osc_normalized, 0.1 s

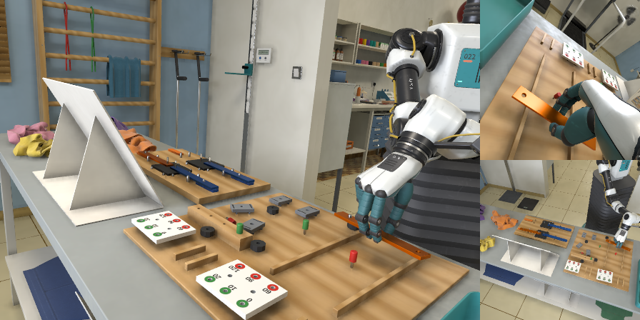R 626 -311 63, 0 0 -100, 61 -79 0, 19, tips 15 30 124, 23 64 125, 7 63 125, -9 41 57, -21 40 52. Base. Camera 1232 -463 315, -96 -17 -24, -19 98 7

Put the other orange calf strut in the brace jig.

[-0.002, 0.000, 0.048, 0.000, 0.000, 0.000, 0.92, 0.000, 0.000, 0.000, 0.000, 0.000, 0.000, 0.000, 0.000, 0.000, 0.000, 0.000, 0.000, 0.000, 0.000, 0.000, 0.000, 0.000, 0.000]
